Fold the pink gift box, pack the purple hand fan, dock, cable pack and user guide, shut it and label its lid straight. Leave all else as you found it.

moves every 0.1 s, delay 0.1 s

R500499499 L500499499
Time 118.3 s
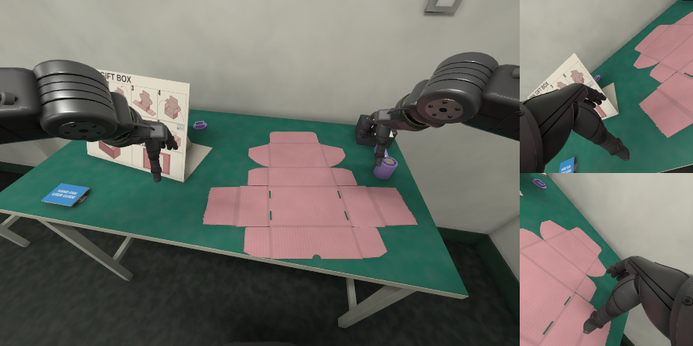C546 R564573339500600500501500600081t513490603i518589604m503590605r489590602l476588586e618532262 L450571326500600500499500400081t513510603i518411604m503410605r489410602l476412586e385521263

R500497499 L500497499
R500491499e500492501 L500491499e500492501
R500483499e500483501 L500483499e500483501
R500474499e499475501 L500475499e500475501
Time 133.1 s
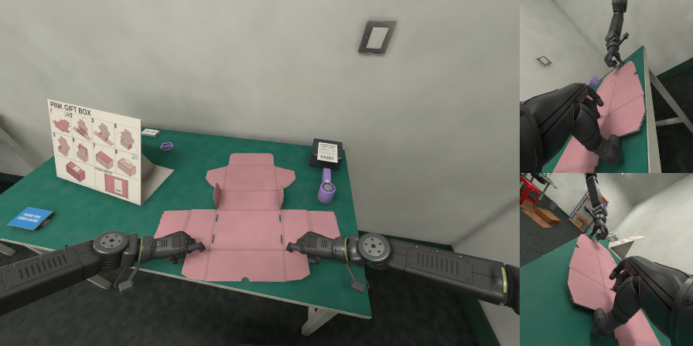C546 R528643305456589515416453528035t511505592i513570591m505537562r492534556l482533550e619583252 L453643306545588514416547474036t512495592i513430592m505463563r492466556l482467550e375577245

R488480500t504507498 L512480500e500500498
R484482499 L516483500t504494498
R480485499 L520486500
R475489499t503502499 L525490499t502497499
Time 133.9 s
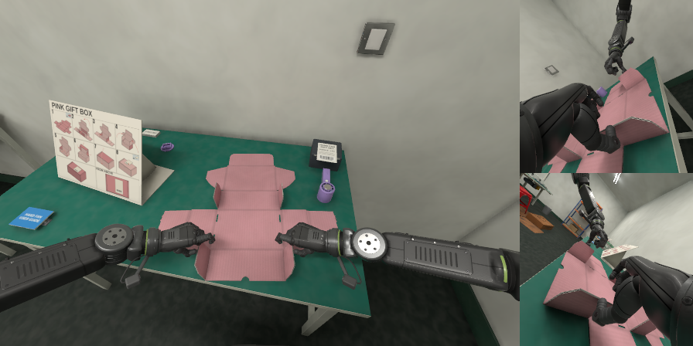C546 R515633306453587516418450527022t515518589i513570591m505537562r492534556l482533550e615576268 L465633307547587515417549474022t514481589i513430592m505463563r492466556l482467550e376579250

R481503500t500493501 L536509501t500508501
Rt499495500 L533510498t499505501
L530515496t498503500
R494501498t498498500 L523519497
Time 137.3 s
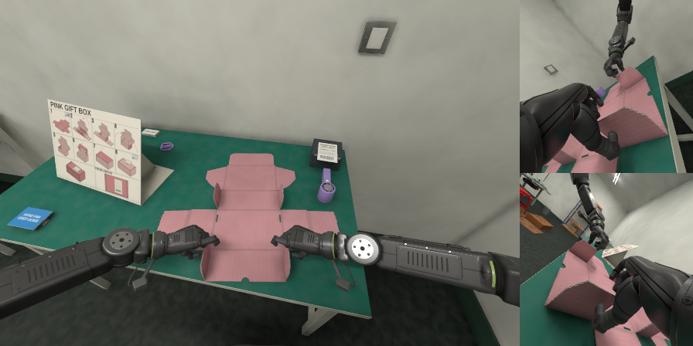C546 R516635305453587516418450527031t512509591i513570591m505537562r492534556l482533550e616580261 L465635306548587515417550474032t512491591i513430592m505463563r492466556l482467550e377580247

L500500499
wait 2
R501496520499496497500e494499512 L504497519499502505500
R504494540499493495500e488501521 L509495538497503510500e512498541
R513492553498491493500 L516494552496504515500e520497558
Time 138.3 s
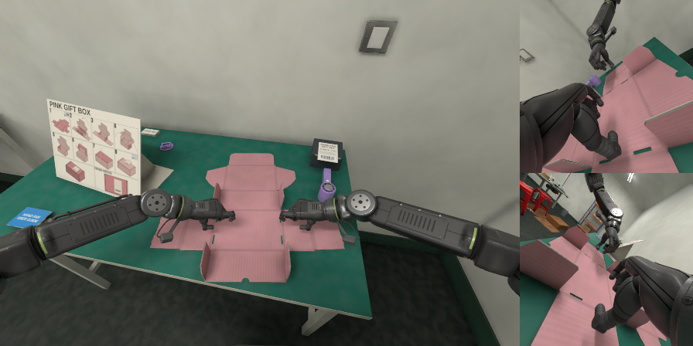C546 R528634325462592507410461518031t512509591i513570591m505537562r492534556l482533550e613579268 L476636328523597505405523479032t512491591i513430592m505463563r492466556l482467550e390580275

R558505510499499492500 L545515530496504524500
R558507508499500493500e510490490 L537527523497503519500
R557509507499500493500e508491491 L526536515498502514500
R552515505499500494500e505496493 L514535507
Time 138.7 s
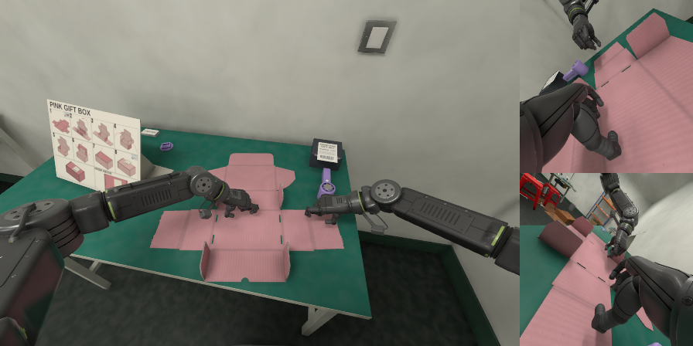C546 R548636329470595506406469517031t512509591i513570591m505537562r492534556l482533550e616576263 L488644338498600499401498483032t512491591i513430592m505463563r492466556l482467550e409581291

R544520504499500494500e501502496 L506525501500501503500
R528517501e499504500 L501514498
R513509501
Li499499502
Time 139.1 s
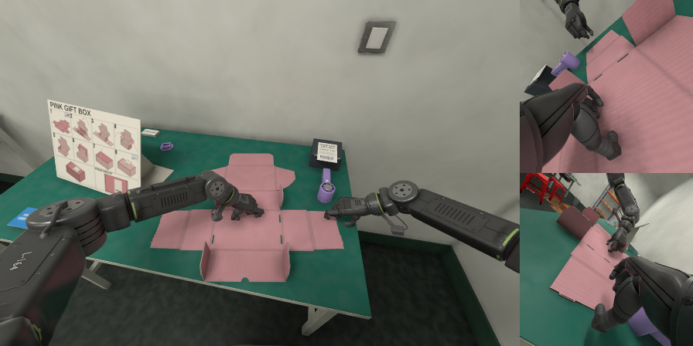C546 R561642330474596505405474518031t512509591i513570591m505537562r492534556l482533550e616577263 L490650339496600500401496484031t512491591i513431590m505463563r492466556l482467550e413583293

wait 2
R499499499 Li499498503
Lt501501500
R498504500
R497513501 Li499497504
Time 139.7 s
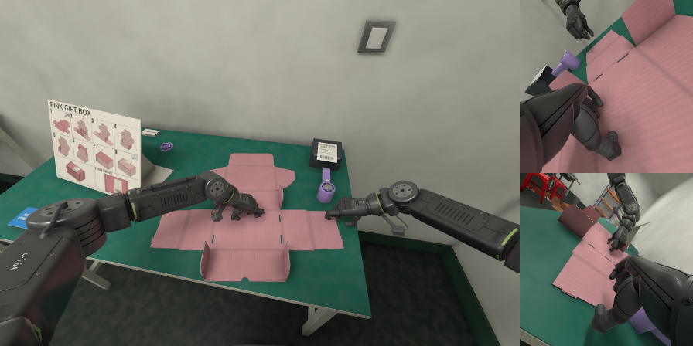C546 R561642331475597505405474518031t512509591i513570591m505537562r492534556l482533550e616577263 L490650339496600500401496484031t513491591i513431590m505463563r492466556l482467550e413583293

R497518501
R497517500 L498505498i499496504
R496512500
R492506500 Lt499499500
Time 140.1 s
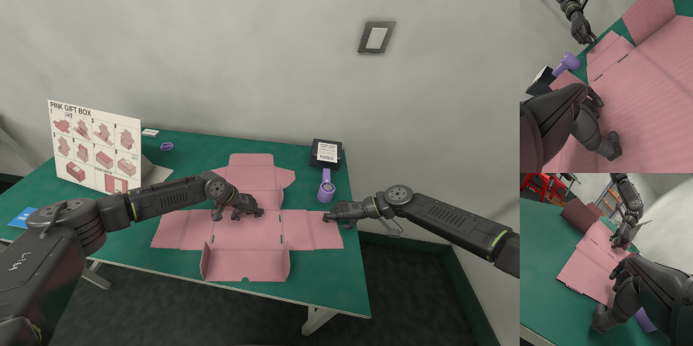C546 R560648331475597505405474518031t512509591i513570591m505537562r492534556l482533550e614580264 L490649339497600500401497484032t513492591i513432591m505463563r492466556l482467550e413583293

R489502500 Li499495503
R486502500 Li499495503
R488499500500500504500t501499500
R493495499501500510500
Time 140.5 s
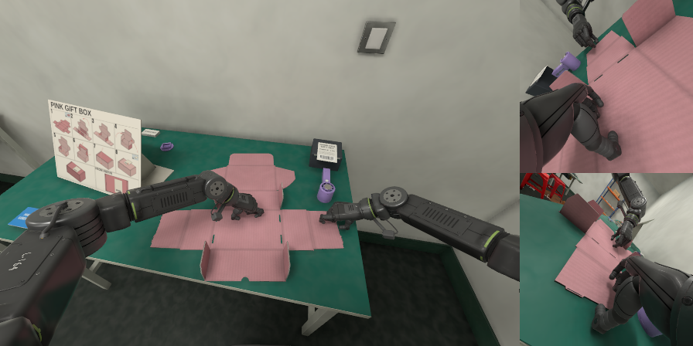C546 R557649331475597505405475518032t512509591i513570591m505537562r492534556l482533550e614581265 L490649340497600500401497484031t512491591i513431591m505463563r492466556l482467550e413583293

R496491499502500513500 Li499494503
R496488499t502502500
R496485499502500509500t502503500 Li498493503
R495481499502500513500 Li498492503
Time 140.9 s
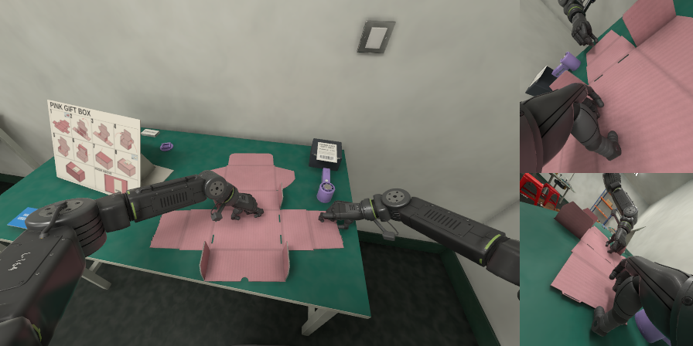C546 R556645331464593507409463517035t512506592i513570591m505537562r492534556l482533550e614582263 L489649339496600500401497484031t512491591i513432591m505463563r492466556l482467550e413583293

R493478499502500515500t502505499
R490476499502500511500
R485475500t502506498 Li499492502
R480474499
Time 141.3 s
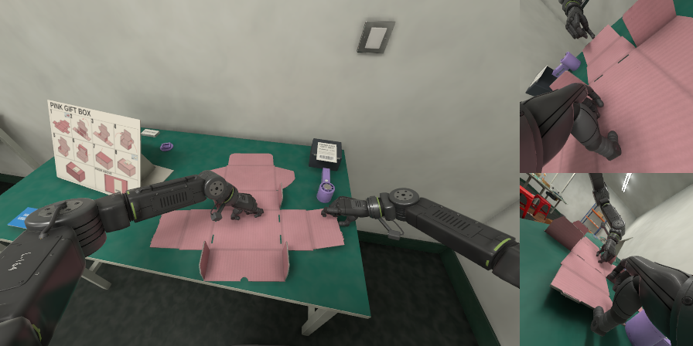C546 R554638331452587510414451516034t512507592i513570591m505537562r492534556l482533550e615582261 L489649340496600500401497484031t512491591i513431592m505463563r492466556l482467550e412583293

R478477499t502505498
R477482499
R490494500499500498500 Li499492503
R513511500498500493500t501500500
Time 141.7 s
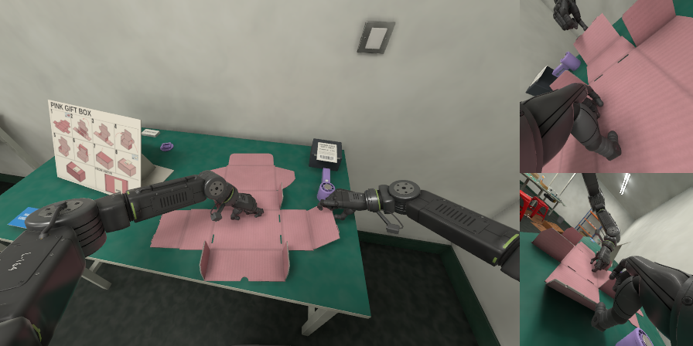C546 R549630331452587510414451516028t513513590i513570591m505537562r492534556l482533550e616580262 L489649340497600500401497484032t512491591i513430591m505463563r492466556l482467550e413583293

R528526500497500487500
R529535500497500483500t500498501 Li498493503
R520530500497500485500t499497501
R509519500498500490500t499497501 Li498494503
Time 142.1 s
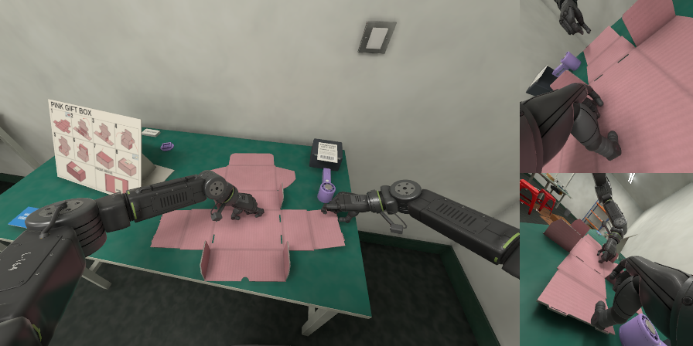C546 R558639331466594507408465517029t514512590i513570591m505537562r492534556l482533550e616580262 L490649339497600500401497484032t512491591i513430591m505463563r492466556l482467550e413583293

R503507500
hold
hold
hold
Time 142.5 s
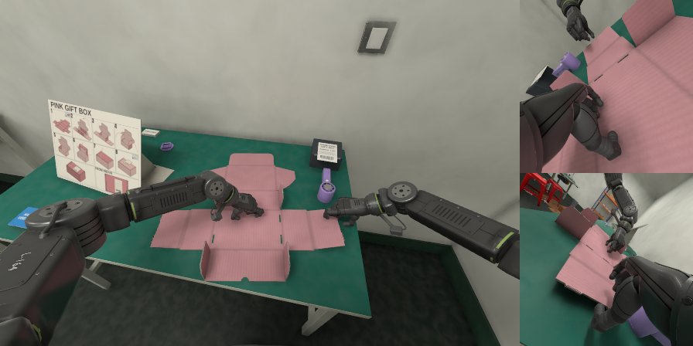C546 R559642331472596505406471518031t513509591i513570591m505537562r492534556l482533550e616580263 L490649339497600500401497484032t512491591i513430591m505463563r492466556l482467550e413583293

hold
hold
R499500501
hold
hold
R499500500
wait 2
R494486490500500498500t501505499i501495500
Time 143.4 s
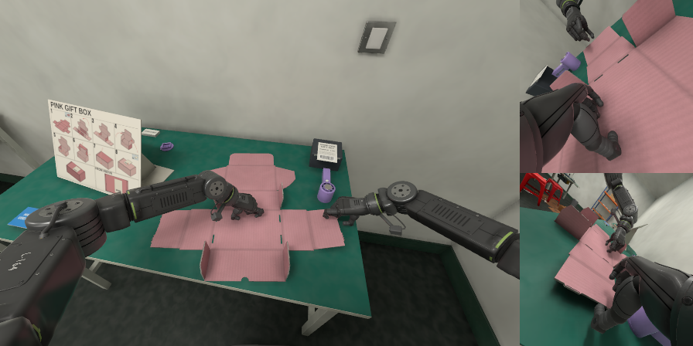C546 R559642332472596505406471518031t513509591i513570591m505537562r492534556l482533550e616580263 L490649339497600500401497484032t512491591i513430591m505463563r492466556l482467550e413583293

R487471481499500495500t501510499i501489500
R481462473498500493500t500503500i500497499
R477462471497499492500t500510498i501490497m500500498r500500498l500500499
R472469469495498493500t500501500i500497500m501500500r500501500l501500500e507479497
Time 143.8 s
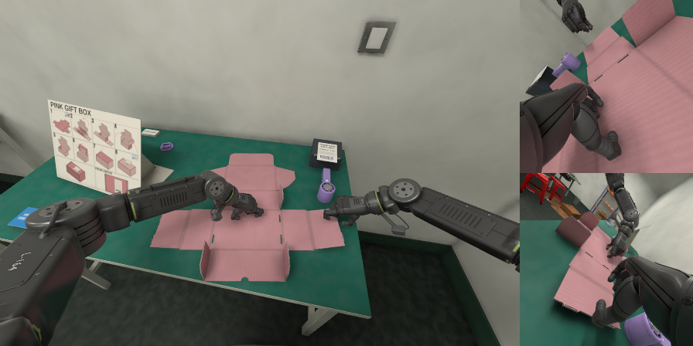C546 R555633325478597504404477518022t513515591i514563591m505537562r492534556l482533550e620572259 L490649339497600500401497484032t512491591i513430592m505463563r492466556l482467550e413583293

R467475469494498493500m500500501r500500501l500500501
R462483469492497493500t501499501m500500501r500500501l500500501
R459490470491497493500t500501500i500498500
R457495471490496494500t501510497i502490496m500500498r500500498l500500498
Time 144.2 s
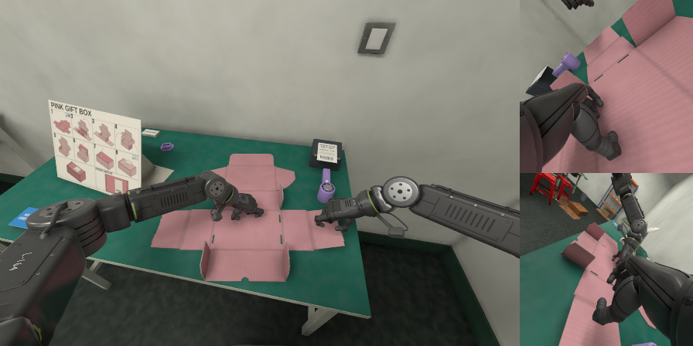C546 R543625314487599497402488517018t514518591i514559591m505537562r492534556l482533550e620569261 L490650340497600500401497484032t512491591i513430592m505463563r492466556l482467550e413584293

R456499471490496494500t500502500i500500501m500499500r500500499l501500500
R456502471490496495500i499502501m500500501
R456505472490496495500i499506502m500500501r500500501l500500501
R460513475491496495500e476512529
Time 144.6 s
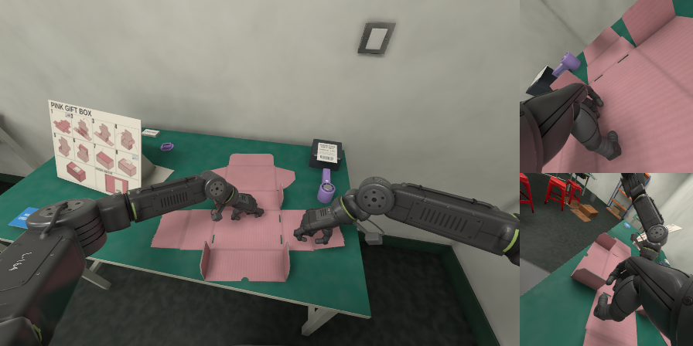C546 R528625303494599484401497513013t514521590i514557592m505536562r492534555l483533550e614572271 L490650339497600500401497484032t512491591i513430592m505463563r492466556l482467550e413584293

R466522479492497496500i500501500
R479534486495498497500
R490541493
R498532497
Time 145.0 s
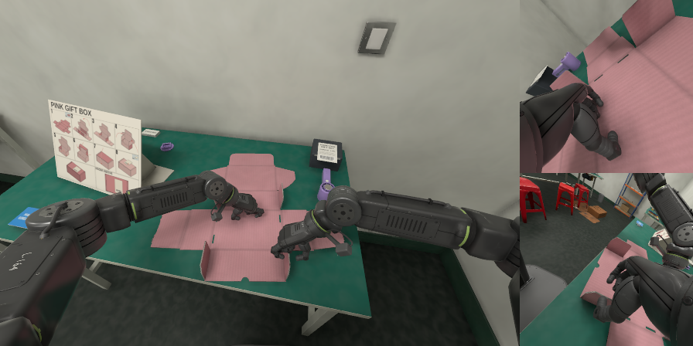C546 R518633296500597475400503510015t514520591i514559592m505537562r492534556l482533550e607578277 L490649339497600500401497484032t512491591i513430592m505463563r492466556l482467550e414584293

hold
hold
Li499494502
R500500500
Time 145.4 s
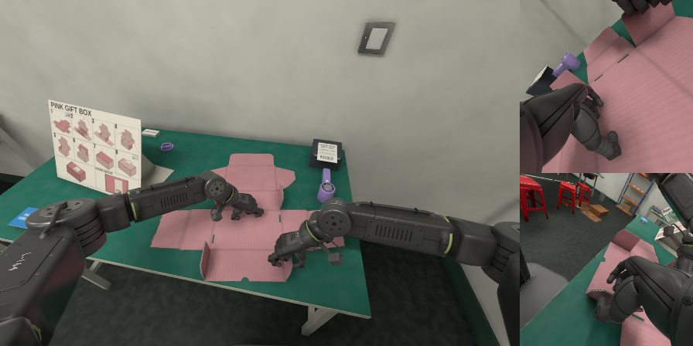C546 R517639296500597475400503510015t514520591i514559592m505537562r492534556l482533550e606580277 L490649339497600500401497484032t512491591i513430591m505463563r492466556l482467550e413584293

Rt500503500i500497500
Rt501505500i501495500
hold
Ri501495500
Rt499497500i500495500
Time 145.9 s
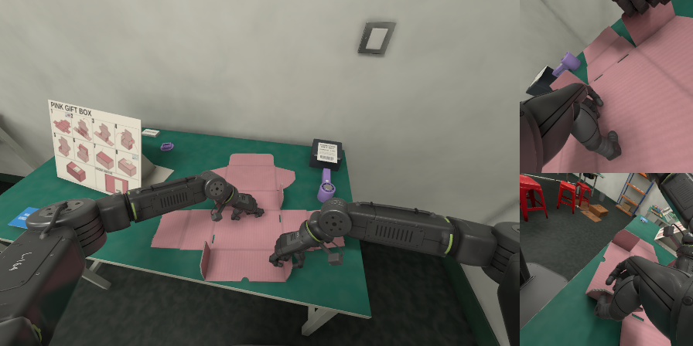C546 R517639296500597475400503509009t515524591i515554592m505536562r492534556l482533550e606580277 L490650339497600500401497484032t512491591i513430591m505463563r492466556l482467550e413584293

Ri500495500
R500500500i500495500
Rt500499500i500495500 Li499495503
Ri501495500
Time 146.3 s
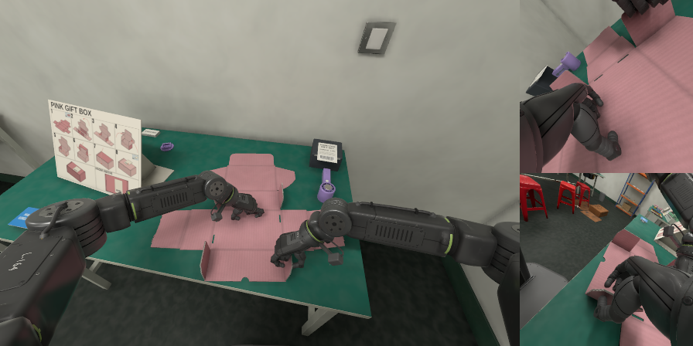C546 R517639296500597475400503510009t514521591i515548592m505536562r492534556l482533550e606580277 L490650339497600500401497484032t512491591i513430591m505463563r492466556l482467550e413584293

Ri501495500
Rt500501499i500498499 Li498495503
Rt501505499i501497498r500500499l500500499
Rt501502500i500498500r500499500l501500500
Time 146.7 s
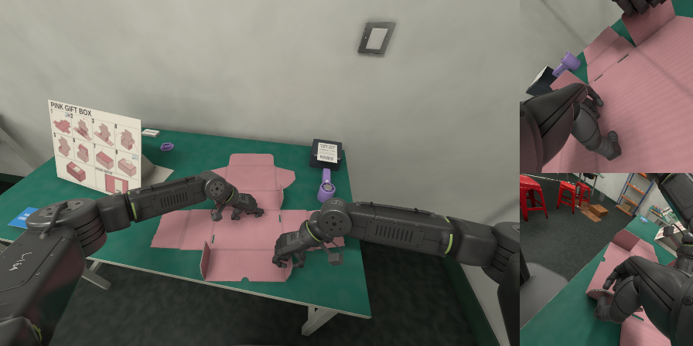C546 R517639296500597475400503510006t514522590i516544591m505536562r492534555l482533550e606580277 L490649339497600500401497484032t512491591i513430591m505463563r492466556l482467550e413584293

Rt501505500i500498500r499500500
Rt500502499r499500500
Rt501506498i501496497m500500498r500500498l500500498
Rt501509496i502493495m500500497
Rt501509496r501500497
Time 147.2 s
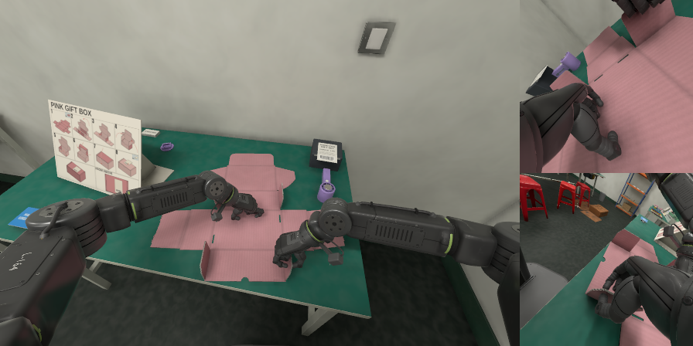C546 R518640296500597475400503509000t515526590i517540589m505536560r491534555l482533549e606580277 L490649339497600500401497484032t512491591i513430591m505463563r492466556l482467550e413584293

Rt501512495i501493496m500500497l501500498
R499496503502501500500t501512495m500500497
R499493506504501500500r500500498l501500498
R500489510507500500500i501494496m500500497r500500498l500500498
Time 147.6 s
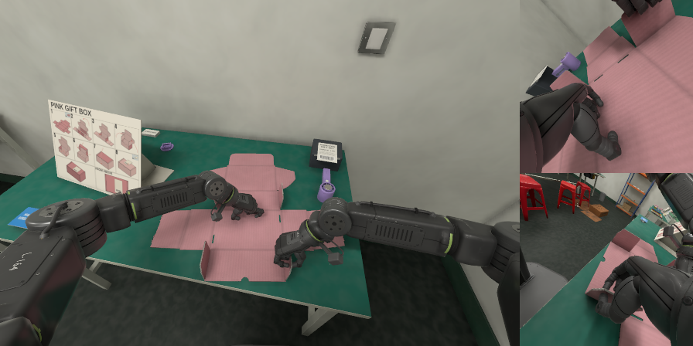C546 R517639297500597477400503510000t514526591i517538589m505536557r492535554l483533547e606580277 L490649339497600500401497484032t512491591i513430591m505463563r492466556l482467550e413584293

R500488513509500500500r500500498
R500487517510500500500i501493495m500500498r500500498l500500498
R500488520511500500500 Li499495503
R500488522511500500500m500501498r500500498l500501498
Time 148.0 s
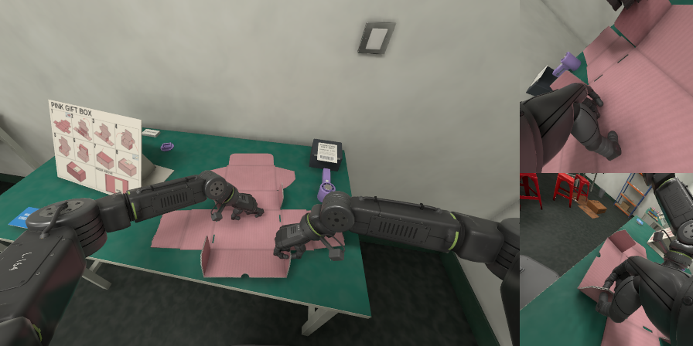C546 R517634302500599488400501510000t515527591i517539590m505536555r492535551l483533545e607578277 L490649340497600500401497484032t512491591i512429592m505463563r492466556l482467550e414584293

R501490524512500500500
R500493526512500500500r499500498
R500497527513500500500
R500501527513500500500i502492494r500501498l500501499
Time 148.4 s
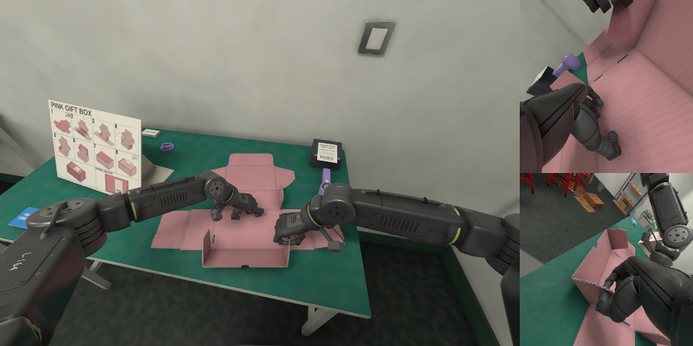C546 R517632311500600503400500510000t515528591i517539590m505537553r491534549l482534544e606577278 L490649340497600500401497484032t512491591i512429592m505463563r492466556l482467550e413584293

R501504526513500500500e497499504 Li499496502
R501507526513500500500
R501509525512500500500 Li499497502
R500511522511500500500r499501499
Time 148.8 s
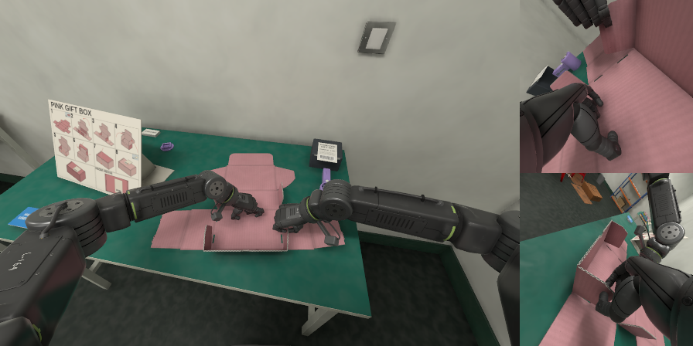C546 R518633321500598518400499509000t515527590i517539590m505537553r492535548l482535543e605577280 L490649340497600500401497484032t512491591i512429592m505463563r492466556l482467550e413583293

R500510517510500500500
R500507511
hold
hold
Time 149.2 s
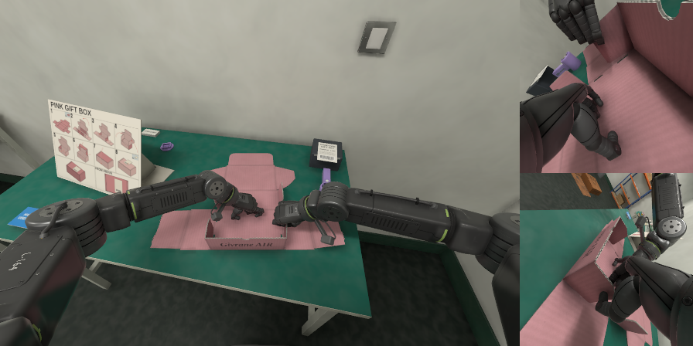C546 R518636326500597526400498509000t515527590i517539590m505537553r491536547l482535543e604578280 L490649340497600500401497484032t512491591i513429591m505463563r492466556l482467550e413583293

hold
R498499501t500507497i501493495 L490493501499502500500t501498499i500502501
R496497501t500503499i501498499 L482479505499503500500t501492499i501509500
R494496500t500499500i500501500 L476467509500504499500t501493500i501505499e483481498
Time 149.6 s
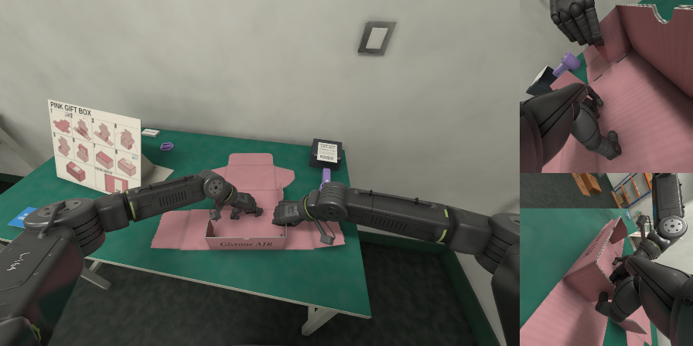C546 R517635326500597526400498509000t515528590i517539590m505537553r491536547l482535543e604578279 L487647340497600499401497485029t513489591i513431593m505463563r492466556l482467550e411582292

R493494498t500498500 L475462511501504498500t500492499i501510497m500500498r500500498l501500499
R493489498t500497500i499502501 L474463513500505498500t500501500i500502500m501500500r500500499l501500500
R494483498t500497500i499502501 L473465517500505498500t501499500i501505500r500499500
R497475499t499495500i498510501m500499503r500500501l500499502 L472471523500504498500m500500501r500500501
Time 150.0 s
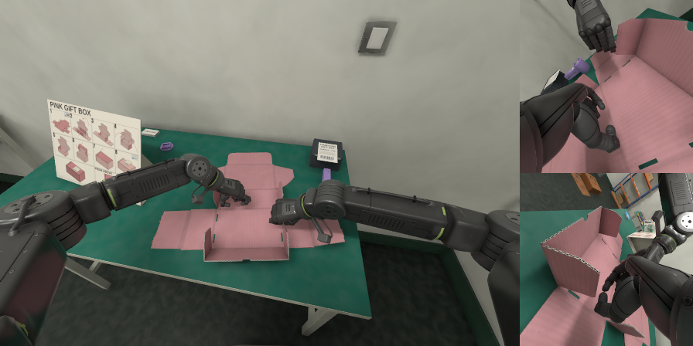C546 R515632325500596526400498509002t515525590i517541590m505537553r491536547l482535543e603577280 L478634345499600500400499491021t513484590i514438591m506463562r492466555l482467550e406576291

R498471499499502500500t499490500i498516501m500500505r500498505l500498505 L471477528500504499500i500503500
R487476500492512500500t498487501i497520501m500498505r500499503l500499504 L472485532500504500500t500497500
R472484501484523501500t498487504i497520500m500500505r500498505 L474492534500503500500t500493498i501508497m500500499r500500499l500500499
R459496503479530501500t499489505i498514500m500500505r500499504l500500501 L475502534500503500500t500499500i500501500m500501500r500499500l499500500
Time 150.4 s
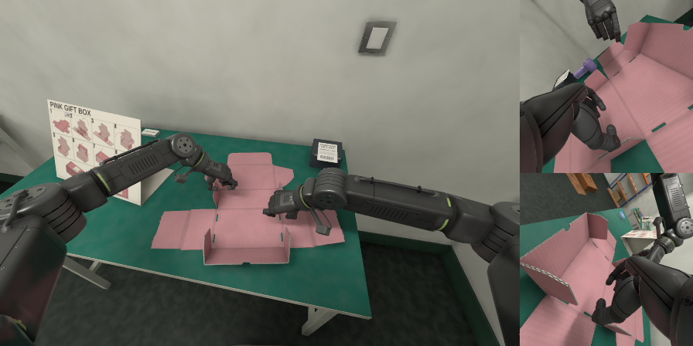C546 R511624325503598518402499522024t513512592i514561592m505536558r491535551l482533547e600575284 L468628356500600500400500496015t514481590i514442591m505463562r492466555l482467550e409574294

R454504505481532501500t499494502i499508500l500500501 L478513530t500496499i501505499m500500499r500500499l500500499
R455515506487530501500t500499498l500500501 L486527519t500502501i499496502m500500501r500500501l500500501
R460524507494526501500t500502496r500500501l501500501 L494536508
R470534506499520501500l501500501e466523506 L499529501501500501500
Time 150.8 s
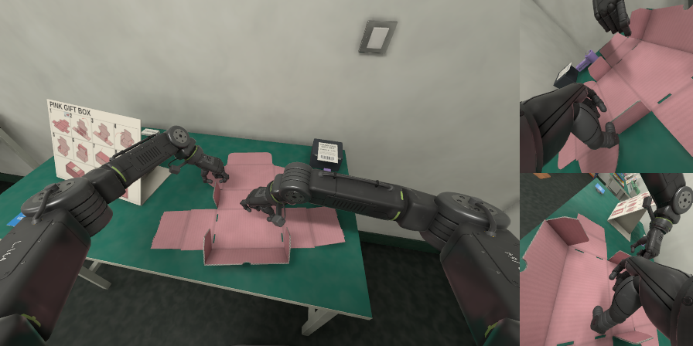C546 R496628327504600497417505555033t513508592i513569592m505537562r491534555l481533548e585582292 L463635364501600499400501497014t514479590i514442591m505463562r492466556l482467550e419577297

R479542504501513501500l501500501
R489547502501507500500l500500501
R495548500501503500500l500500501
R499540499
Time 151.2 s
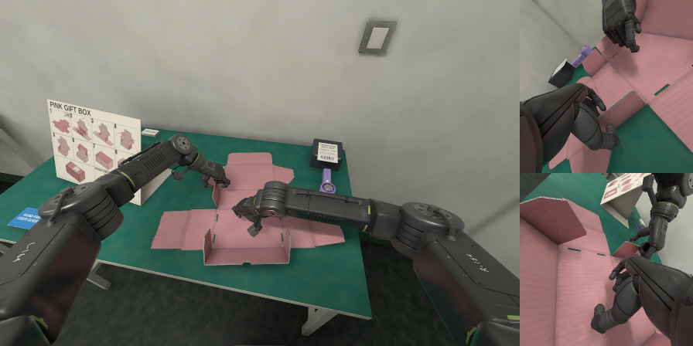C546 R490643329504600496424505565032t513509591i513569592m505537562r491534555l482533549e577590291 L463639365500600500400500498015t514480591i514441592m505463563r492466556l482467550e420579297

R501529499
R501515499
hold
Ri500501501
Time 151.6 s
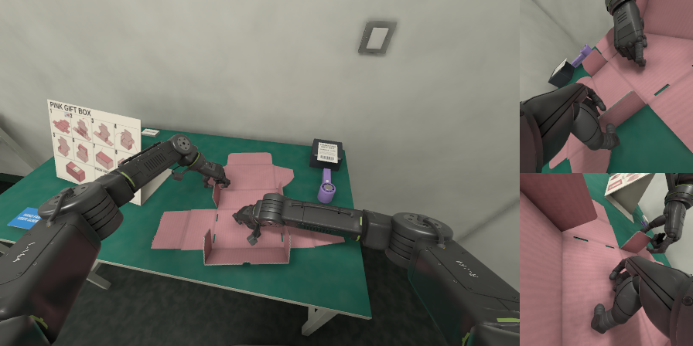C546 R489650329503600498424504565031t513509591i513569590m505537562r491534555l482533549e576593290 L462639365500600500400500497015t514480591i514441592m505463563r492466556l482467550e420579298

Ri500502502
hold
Lt500497500i500503500
Lt501495500i501505500
Ri500503503 Li501505500
Ri499503503 Li501505500
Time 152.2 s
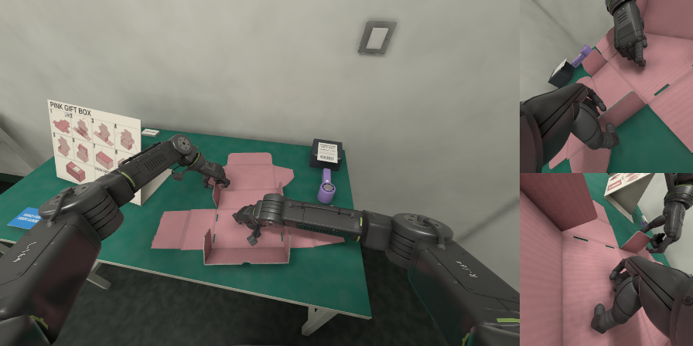C546 R489650329503600498424504565031t513509591i513569590m505537562r491534555l482533549e576593290 L463639365500600500400500497011t514477591i514444592m505463563r492466556l482467550e420579298

Lt500498500i500505500
Ri499503503 Li501505500
Ri499504503 Lt500498500i501505500
Lt500497500i501505500
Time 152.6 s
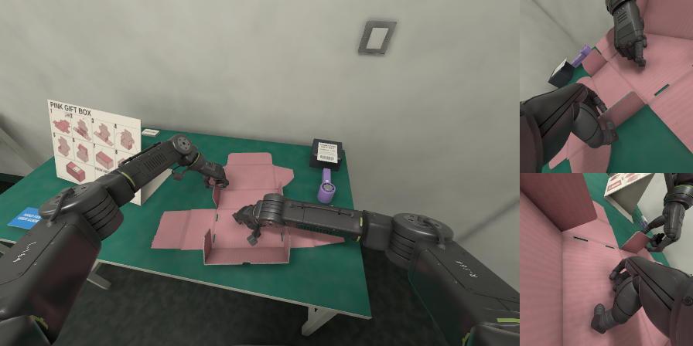C546 R489650329503600498424503565031t513509591i513569591m505537562r491534555l482533549e576593290 L462639365500600500400500497005t515474591i515450592m505463563r492466556l482467550e420579298

Ri499504503 Lt500497500i500505500
Ri499505503 Lt500497500i500505500
L500500499t500496500i500504499
Ri499505503 Lt500496500
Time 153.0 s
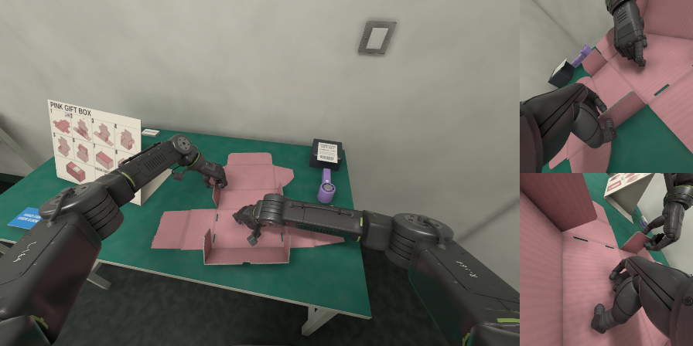C546 R489650329502600498424503565031t513509591i513569591m505537562r491534555l482533549e576593290 L462639365500600500400500497000t515472591i516455592m505463563r492466556l482467550e420579298

L500499498t500498498i500502498m500500499r500500499l500500499
L500497496502500500500t500495497i501505497m500500497r500500498l500500498
Ri499506503 L500494494503500500500t501492495i502508495r500500497
L500490489505500500500t501491495i502508495m500500497l501500498e477496492
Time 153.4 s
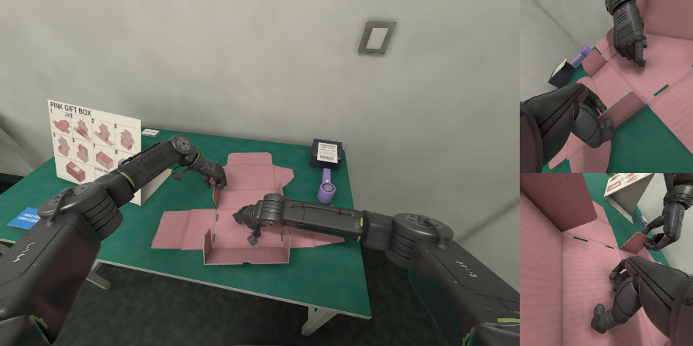C546 R489650329502600498424503565031t513509591i513569591m505537562r491534555l482533549e576593290 L462639364500600501400500497000t514470590i516458591m505463561r492466555l482467549e418579297

L500488486507500500500m500500497r500500498l501499498e472494489
L500488482508500500500t501492496i501507496r500500498
L499488479509500500500t501491496m500500497r500500498l500500498
Ri499507503 L500490476509500499500t502490495i502508495r500500498l500500498
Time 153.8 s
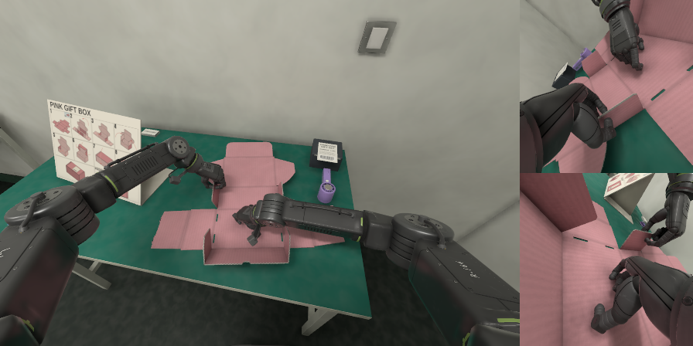C546 R489650329502600498424503565031t513509591i513569591m505537562r491534555l482533549e576593290 L462635360500600510400500497000t514470590i517458591m505462559r492466552l483466547e407576291

L500491473509500499500t503489494i501508494r500500498
L500494472509501500500m500500498r500500498l500500498
Ri499508503 L500497471509501500500m500500498r500500498
L499500472509500500500
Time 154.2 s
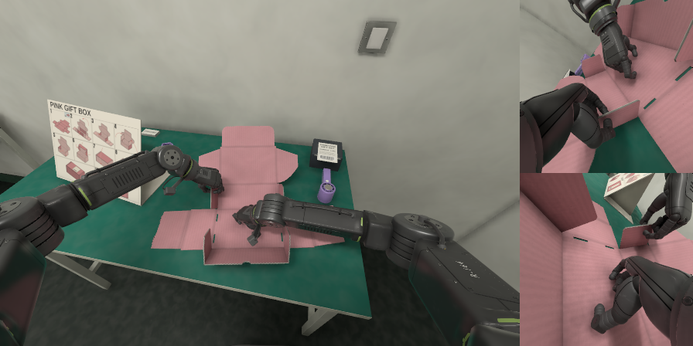C546 R489650329502600498424503565031t513509591i513569591m505537562r491534555l482533549e576593290 L462632352500598522400500498000t514470591i516458591m505462556r492466550l482466545e396575284

L499503472510500500500i502509494m500500498r500499498l500499499
L499505473510500500500
R501506499i499508503 L500507475509500500500e484498482
L500509477508500500500e487497485
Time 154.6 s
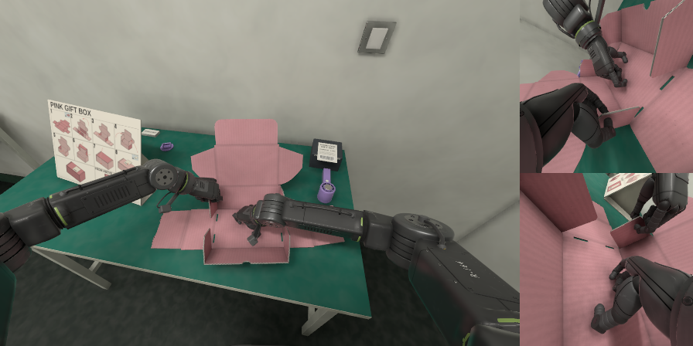C546 R489650329502600498424503565032t513509591i513569591m505537562r491534555l482533549e576593290 L462633343500594534400501498000t514470591i516458591m505462554r492466548l482466544e389575277

L500509481507500499500e490500487
L500508485505500499500m500500499r499499499l500499499
Ri499509503 L500506489503500500500
L500503493502500500500
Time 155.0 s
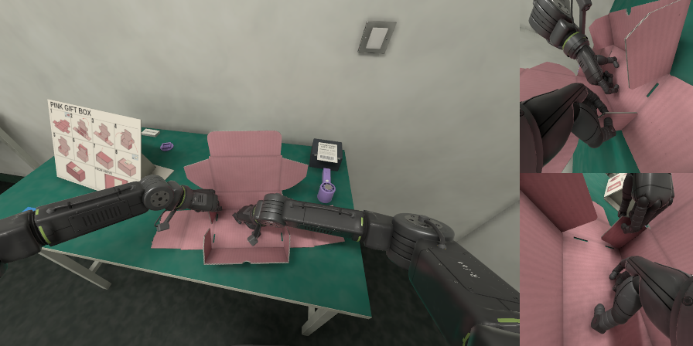C546 R489649329502600498424503565032t513509591i513569591m505537562r491534555l482533549e576593290 L462636338501591541400502498000t514469590i516458592m505462553r492465547l482465543e386575273

L500501496
hold
hold
R501488499500498499500t500503499i500501502
